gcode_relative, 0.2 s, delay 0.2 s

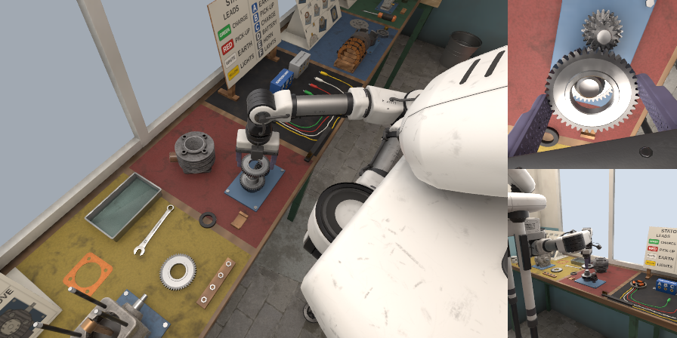R 552 -115 123, 0 0 -100, -77 -64 0, 86. Base. Camera 234 284 808, 37 -45 -81, -73 -68 5

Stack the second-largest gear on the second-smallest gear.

G91 G1 X0.4 Y1.2 Z-1.5 A0.0 B0.0 C0.0 S76.2
